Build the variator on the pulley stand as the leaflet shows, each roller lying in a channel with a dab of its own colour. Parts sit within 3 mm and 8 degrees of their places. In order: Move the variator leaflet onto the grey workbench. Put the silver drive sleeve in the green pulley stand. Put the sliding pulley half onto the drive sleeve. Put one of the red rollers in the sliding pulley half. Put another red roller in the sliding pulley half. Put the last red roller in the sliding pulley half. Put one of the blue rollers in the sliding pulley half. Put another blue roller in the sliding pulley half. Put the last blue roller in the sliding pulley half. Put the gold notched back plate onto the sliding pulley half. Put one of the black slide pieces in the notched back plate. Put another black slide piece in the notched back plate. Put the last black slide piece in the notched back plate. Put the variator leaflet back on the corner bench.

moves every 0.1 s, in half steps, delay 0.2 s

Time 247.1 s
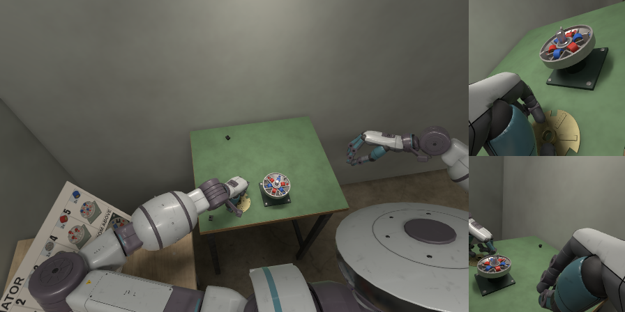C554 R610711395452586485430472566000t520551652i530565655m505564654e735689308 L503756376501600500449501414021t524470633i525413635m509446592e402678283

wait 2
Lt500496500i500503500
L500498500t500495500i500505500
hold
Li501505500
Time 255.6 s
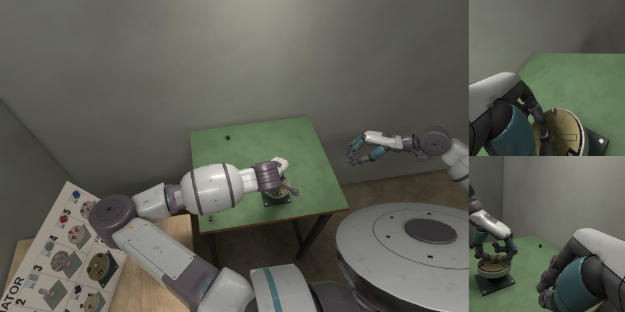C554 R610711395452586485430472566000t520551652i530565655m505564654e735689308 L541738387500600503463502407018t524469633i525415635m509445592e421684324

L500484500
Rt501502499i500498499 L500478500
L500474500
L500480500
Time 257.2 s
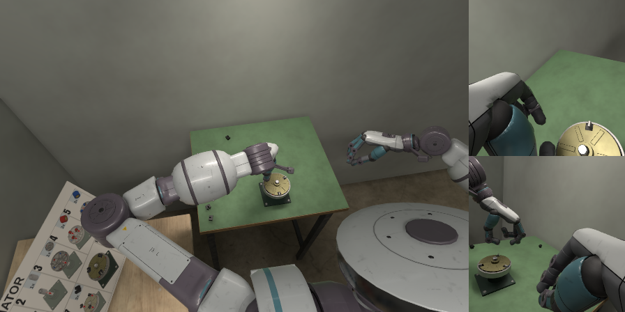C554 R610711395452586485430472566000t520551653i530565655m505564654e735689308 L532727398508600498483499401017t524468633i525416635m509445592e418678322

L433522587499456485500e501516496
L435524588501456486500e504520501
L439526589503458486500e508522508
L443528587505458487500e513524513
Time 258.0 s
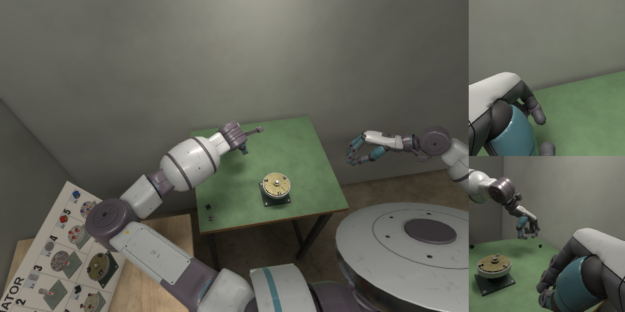C554 R610711395452586485430472566000t520551653i530565655m505564654e735689308 L506737433528596507541494409017t524468633i525416635m509445592e420685323

L471538565509468496500e527528527
L482536551509474498500
L493536531506484499500
L498532516504492501500
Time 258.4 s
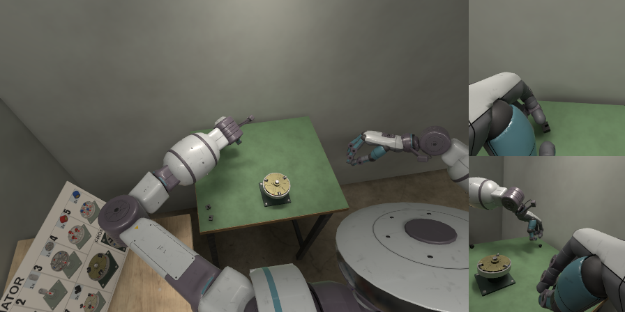C554 R610711395452586485430472566000t520551653i530565655m505564654e735689308 L497743449530593519563495422017t524468633i525416635m509445592e425690328

L501520506502496500500
hold
hold
hold
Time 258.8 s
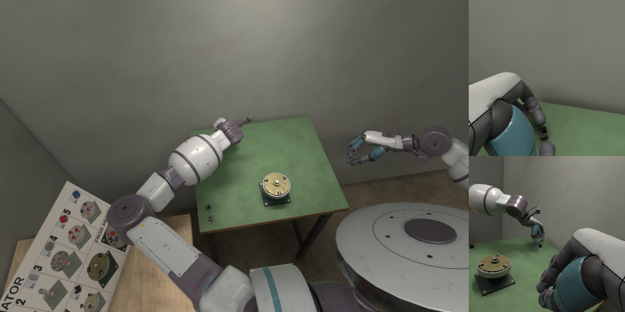C554 R610711395452586485430472566000t520551653i530565655m505564654e735689308 L496749454529593523569497427017t524468633i525416635m509445592e428694330

L493506505
L483514511
L480520514500498500500
L483520512
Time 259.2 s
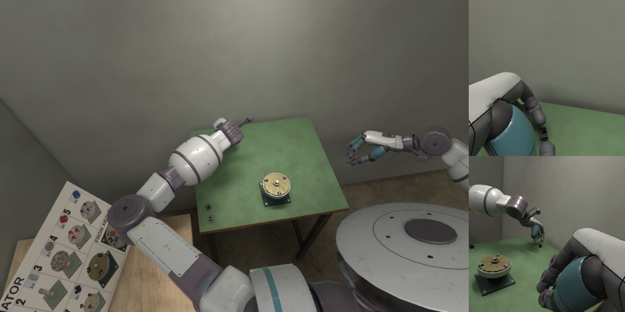C554 R610711395452586485430472566000t520551653i530565655m505564654e735689308 L495750454529593524569497427017t524468633i525416635m509445592e428694330

L490518510
L490516506500498500500
L495514503
L498510502
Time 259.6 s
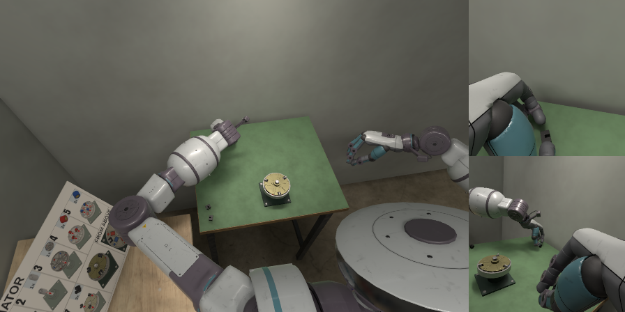C554 R610711395452586485430472566000t520551653i530565655m505564654e735689308 L492754457529593524569497428017t524468633i525416635m509445592e428696330

L500506500
hold
hold
hold
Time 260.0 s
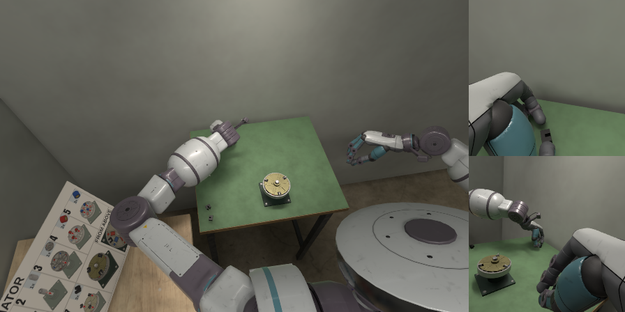C554 R610711395452586485430472566000t520551653i530565655m505564654e735689308 L492756457529593524570497429017t524468633i525416635m509445592e429697330

Lt500497500i501503500
Lt500496500i501505500
L502500500
Rt501503500 Lt500497500i500505500e500494502
Li500505500
Ri500497499 Li500505500
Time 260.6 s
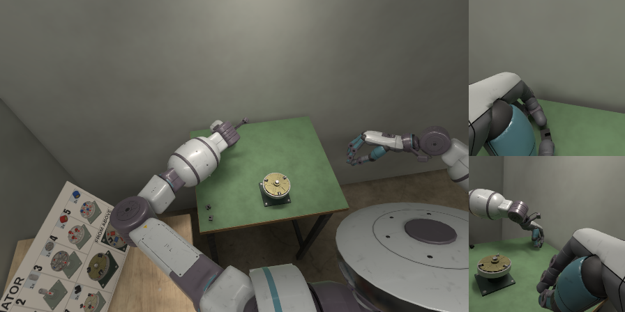C554 R610711395452586485430472566000t520551653i530565655m505564654e735689308 L492756457529593524570497429012t524465633i526420635m509445592e429697330

Rt501502499i500497499 Lt500498500i501505500
Rt501501499i500498499 Lt500497500i501505500
Lt500496500i501505500
Rt501502499i499497499 Lt500501500i499500500
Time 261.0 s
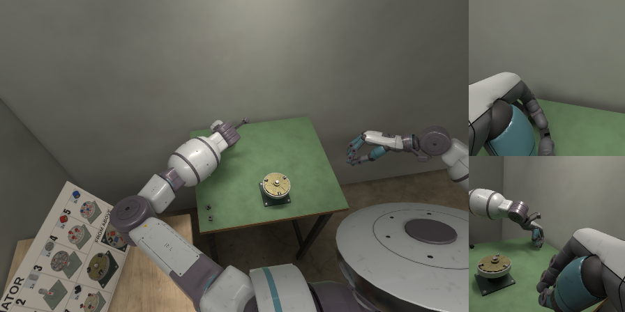C554 R610711395452586485430472566000t520552653i531566655m505564654e735689308 L492756457529593524570497429007t525462633i527426635m509445592e428696330

Lt500499499i500502499m500500499
L500502500t500498498i500502498m500501496
Lt500496499i501504499
Lm500500496
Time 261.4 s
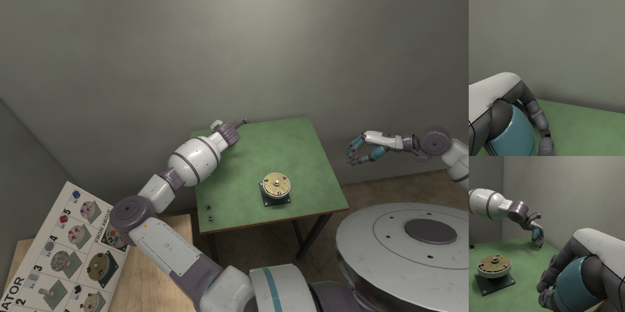C554 R610711395452586485430472566000t520551652i530565655m505564654e735689308 L492756457529593524570497429005t525462633i527428636m509445592e428696330

Lm500500496
Li500503498m500500496
Lm500500497
Lm500499498
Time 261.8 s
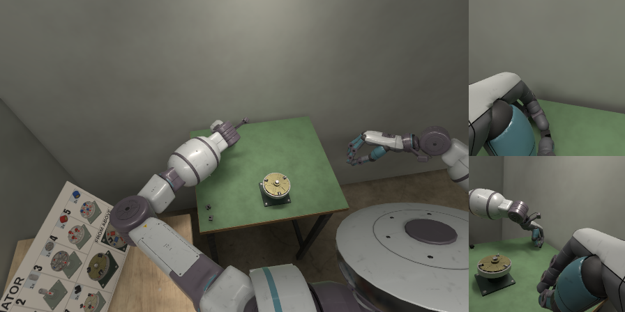C554 R610711395452586485430472566000t520551652i530565655m505564654e735689308 L492756457529593524570497429005t525462634i527428636m509446587e428696330

hold
L500500500
Ri500498500 L500494500m500500499
L500486498
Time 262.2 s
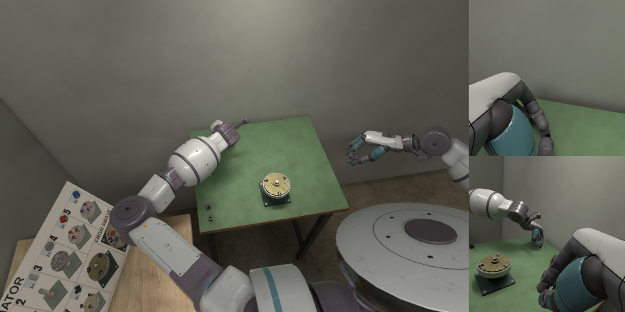C554 R610711395452586485430472566000t520551652i530565655m505564654e735689308 L492756457529593524570497429005t524462634i527428636m509445584e428696330

Ri500498499 L505478495498502500500t500497499
L510472492497502497500m500500501
L515468487495502497500
L521468480493504496500m500500502
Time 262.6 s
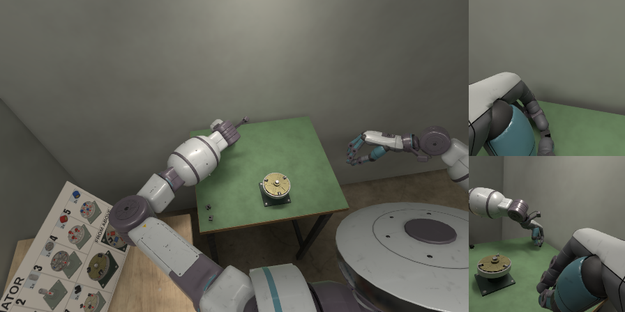C554 R610711395452586485430472566000t520551652i530565655m505564654e735689308 L492753456529593523570496428005t524462634i527428636m509445583e428695330

L531468474491506496500e495478503
L536468467491506494500
L543466463491506494500
L549468456489506493500
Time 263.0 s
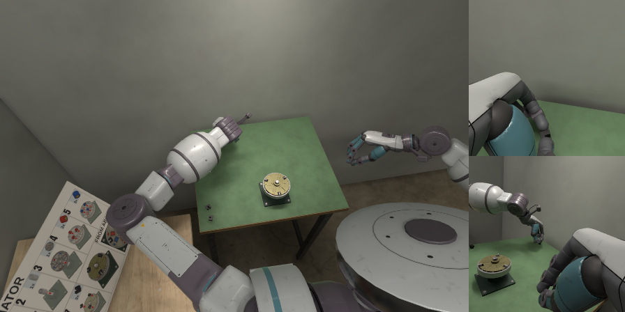C554 R610711395452586485430472566000t520551652i530565655m505564654e735689308 L497747452532593518568491427005t524462634i527428635m509445585e427693330

L554468451489508493500
L558468444489508495500
L564468437491506496500e501486506
L569468432493504496500e502486509
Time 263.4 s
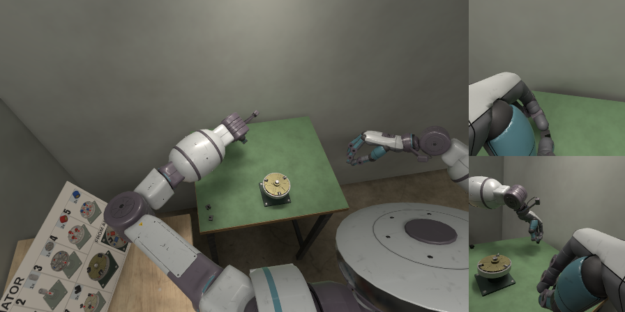C554 R610711395452586485430472566000t520551652i530565655m505564654e735689308 L506740444537592511564484425005t524462634i527428635m509445585e427690331

L572470428493504496500e504490509
L573472424m500500499e508496510
L573474422498504500500t501496498e509498512
L572480420502502502500e511500515
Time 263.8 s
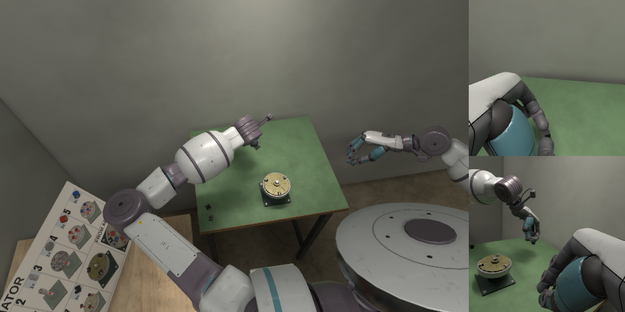C554 R610711395452586485430472566000t520551652i530565655m505564654e735689308 L520734430539592506561479424005t524462634i527428635m509445585e427688332

L570484418503500503500e518504521
L568482417507498504500e523504524
L566490419511496507500e528508529
L559494423512494509500e533510534
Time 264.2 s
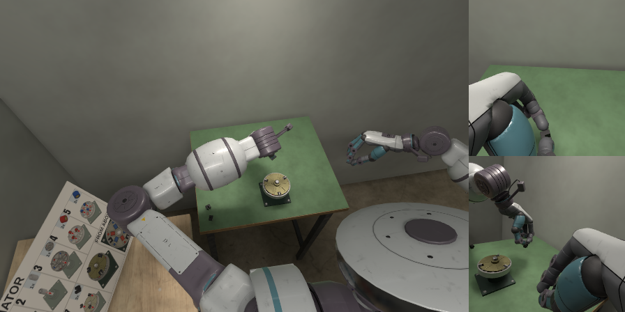C554 R610711395452586485430472566000t520551652i530565655m505564654e735689308 L534729414538592507561480423005t525462634i527428636m509445584e429688335

L549504431514494509500e538516533
L538510443512494509500e534518530
L524516458511494507500e528518521
L514518473507496504500
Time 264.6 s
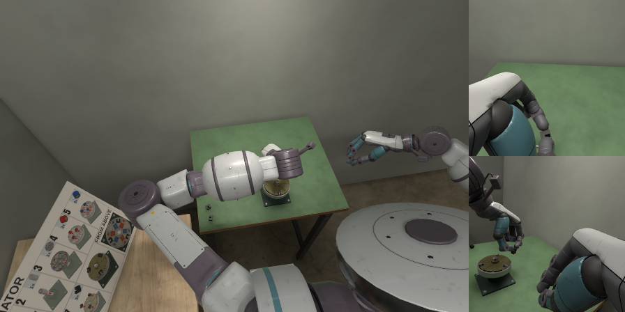C554 R610711395452586485430472566000t520551652i530565655m505564654e735689308 L546728399533593516564490424005t525461634i527428636m509445584e435690340

L505514487t500497499m500500499
Lm499500500
Lm500500501
Li500503499
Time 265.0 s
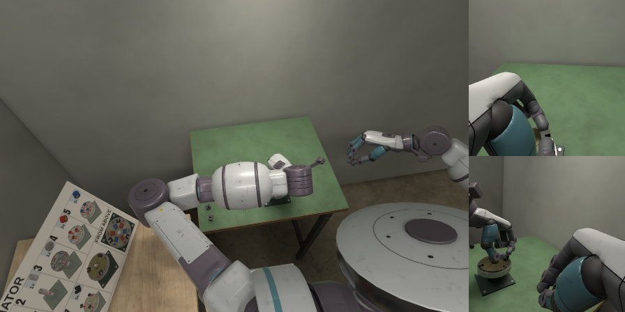C554 R610711395452586485430472566000t520551652i530565655m505564654e735689308 L549731393530593523567497426005t525462634i527428636m509445584e439694343

hold
L500502500500502502500
L500506500497504503500
L498512502495506503500
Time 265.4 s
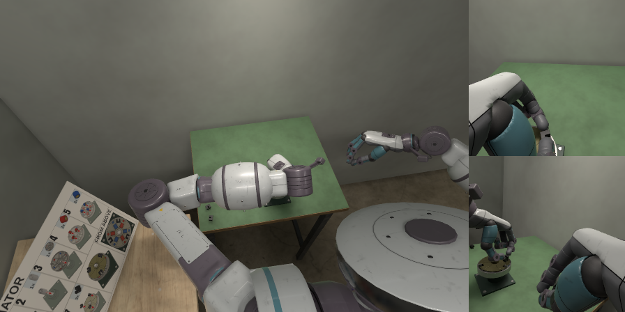C554 R610711395452586485430472566000t520551652i530565655m505564654e735689308 L549731393530593523567497426005t524462634i527428636m509445585e439694343

L498514502
L498510500498504502500
hold
L500500500
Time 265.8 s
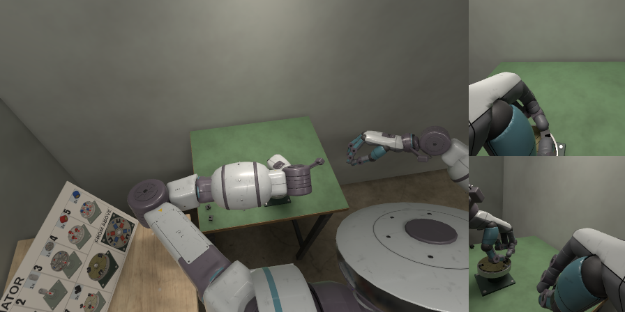C554 R610711395452586485430472566000t520551652i530565655m505564654e735689308 L549733393529594520564496424005t524462634i527428636m509445585e439694343

hold
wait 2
L502502500502500498500
L502504498504500499500
L500508498
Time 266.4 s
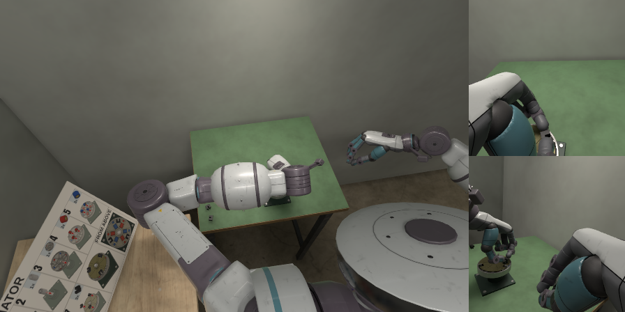C554 R610711395452586485430472566000t520551652i530565655m505564654e735689308 L549734393529594519564496423005t524462634i527428636m509445585e439694342

L500508500
L500508502
L502504502
L502504500
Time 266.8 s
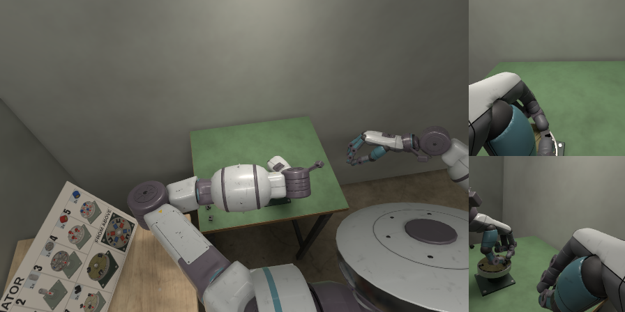C554 R610711395452586485430472566000t520551652i530565655m505564654e735689308 L549735393529593521564498423005t524462634i527428636m509445585e439695342

Rt501502500 L500504500
L500508500
L498510500
L500514500e500500500
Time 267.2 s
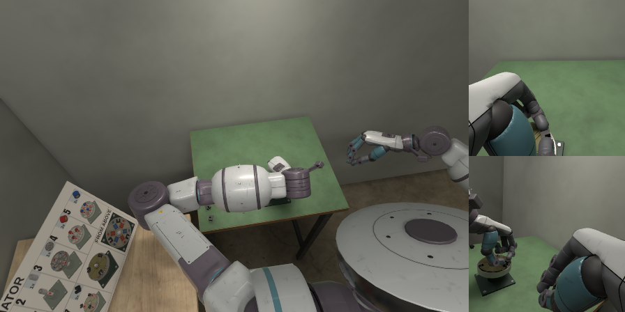C554 R610711395452586485430472566000t520551652i530565655m505564654e735689308 L549736393529593521564498423005t524462634i527428636m509445585e439696342

L498510500
L500504500
hold
Rt501501499
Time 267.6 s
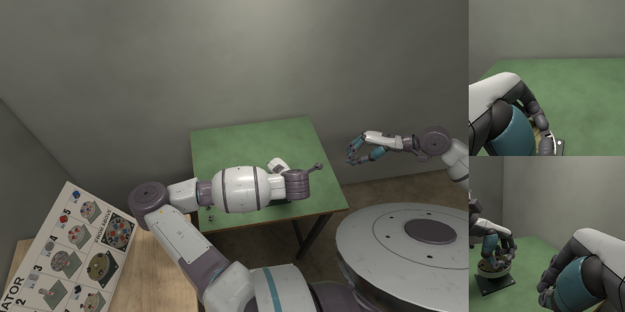C554 R610711395452586485430472566000t520551653i530566655m505564654e735689308 L549738393529593521564498423005t524462634i527428636m509445585e439696342

hold
Lt500498499i500502499
Lt500499500i500501500
Lt500501500i500499500
hold
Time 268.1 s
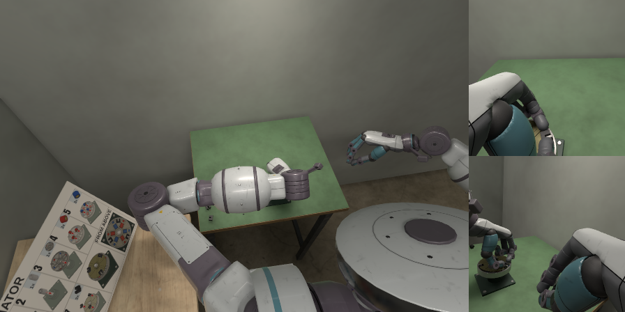C554 R610711395452586485430472566000t520551652i530565654m505564654e735689308 L549738393529593521564498423005t524462634i527428636m509445585e438696342

Lt500502500
Rt501502500 Lt500503500i499494500m500500503
Lt500506500i499491499m500501505
Lt500504500m500500506
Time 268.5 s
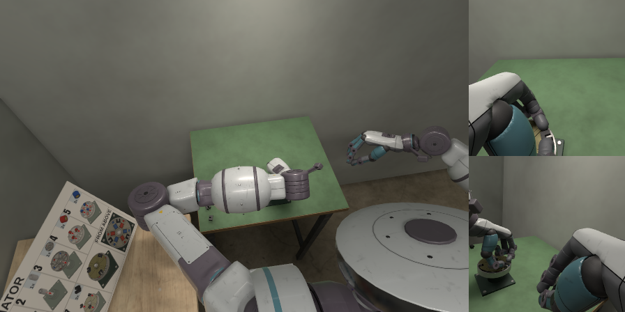C554 R610711395452586485430472566000t520551652i530565654m505564654e735689308 L549738393529593521564498423006t524462634i527427636m509445585e438696342

Lt500501500m499500505
Li500499500
hold
Lm500500501
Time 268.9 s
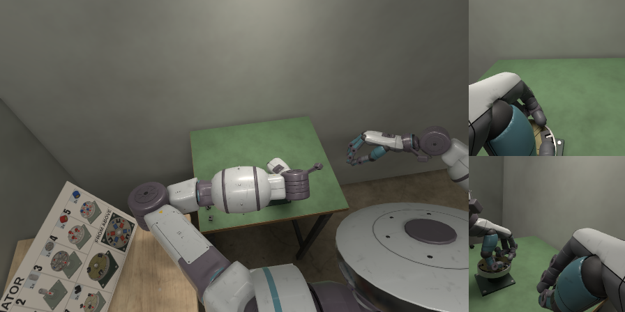C554 R610711395452586485430472566000t520551653i530565654m505564654e735689308 L549738393529593521564498423015t524467634i526418635m509446591e438696342

hold
L500498500
L500496500t500499500
L500488500
L500482500
L500478500
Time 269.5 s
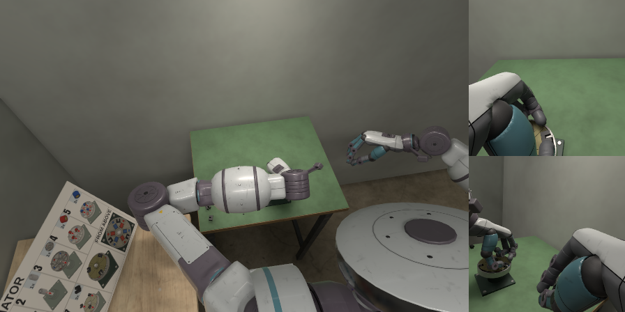C554 R610711395452586485430472566000t520551653i530565654m505564654e735689308 L549738393529593521564498423014t524466634i526418635m508446593e438696342

L500478500
L500484500
hold
hold
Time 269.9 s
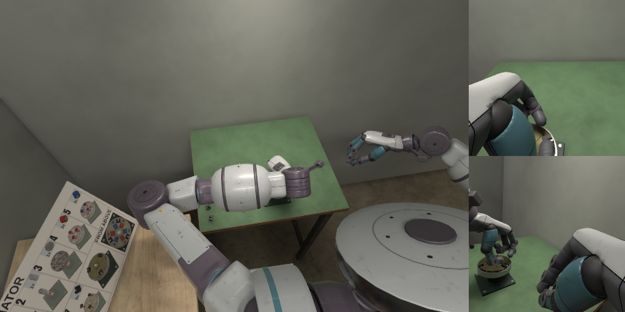C554 R610711395452586485430472566000t520551653i530565654m505564654e735689308 L549734393529593521564498423013t524465634i526418635m508446593e439694342

hold
L492482500500504502500t500503500i500498500
L483464502501512504500e476466488
L462458504501526506500e447450461
L446468502502538511500e423448433
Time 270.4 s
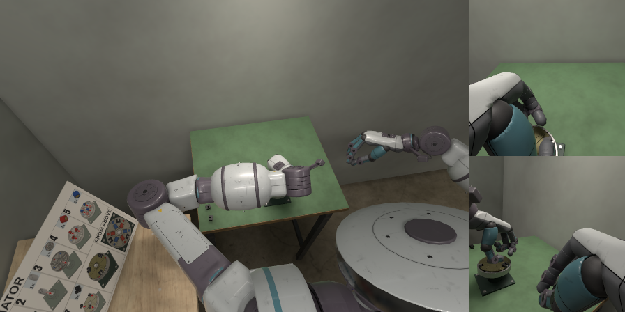C554 R610711395452586485430472566000t520551653i530565654m505564654e735689308 L549732393529594520563498422013t524466634i526418635m508446593e438693342

L426482500501548513500e408454401
L419492496503554513500e404456382
L414504491501558515500e409462370
L415508487503558515500e421464369
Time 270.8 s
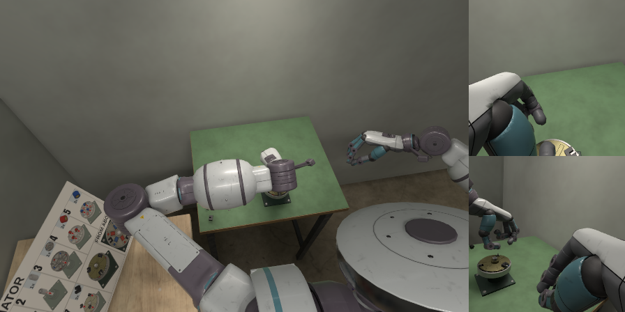C554 R610711395452586485430472566000t520551653i530565654m505564654e735689308 L539725393526595515543502410017t524468633i526416635m508446593e425683331

L413512484503556515500e433464372
Rt501502499 L413520478503556515500
L412524474502556517500
L412524472504556517500
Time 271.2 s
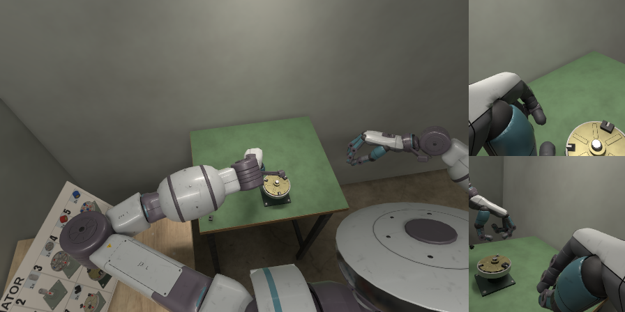C554 R610711395452586485430472566000t520551653i530565654m505564654e735689308 L522727391519598507504506400017t524468633i526416635m508446593e409676306

L411528467506556518500
L410532463506556518500
L411536459508554518500
L411540457508552518500
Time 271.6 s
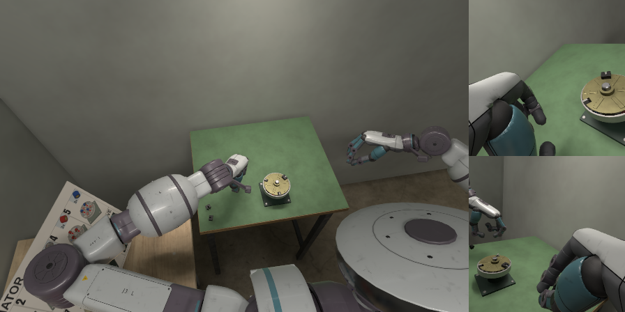C554 R610711395452586485430472566000t520551652i530565654m505564654e735689308 L504732385508600504465507407017t524468634i526416635m508446593e402671284

L416544454508550518500
L422542457510546519500
L437542463509538516500
L449540470508528512500
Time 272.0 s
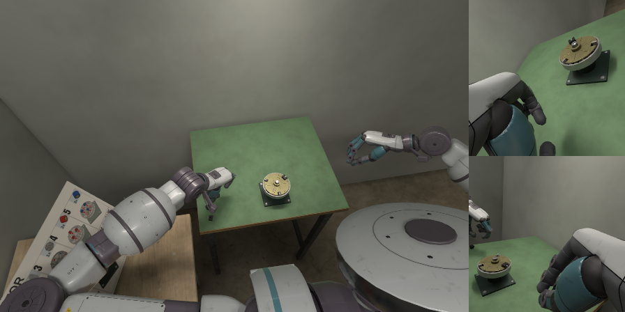C554 R610711395452586485430472566000t520551652i530565654m505564654e735689308 L486739376498600509433505426017t524468634i526416635m508446593e399668265

L468538480505518507500
L482532488503512505500
L493520496
hold
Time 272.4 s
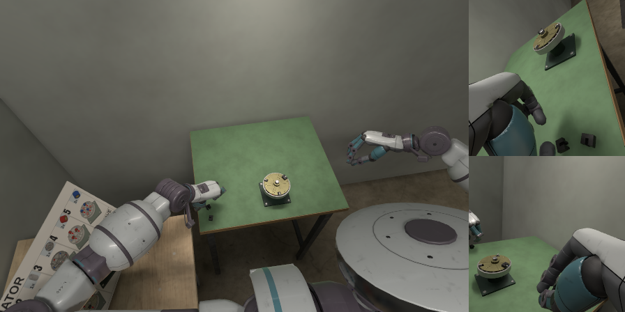C554 R610711395452586485430472566000t520551652i530565654m505564654e735689308 L475747370492598516419503442017t524468634i526416635m508446593e399667255

hold
hold
L500510498
L500520498
